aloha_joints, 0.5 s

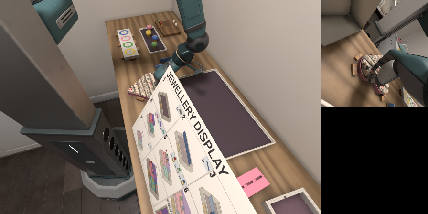R joints 84 72 87 61 163, 94 -371 904, 17 9 -98, -33 94 3, 12, tips 14 28 125, 15 65 126, 7 45 62. Torso joints 874. Base. Camera -390 -394 1396, 60 5 -80, 4 -100 -2
[1.468, 1.257, 1.524, 1.061, 2.849, 0.12, 0.014, 0.028, 0.125, 0.015, 0.065, 0.126, 0.007, 0.045, 0.062, 0.874, 0.000, 0.000, 0.000]

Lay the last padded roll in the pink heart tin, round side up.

[1.469, 1.259, 1.524, 1.056, 2.848, 0.19, 0.014, 0.024, 0.125, 0.015, 0.071, 0.125, 0.007, 0.045, 0.063, 0.874, 0.000, 0.000, 0.000]
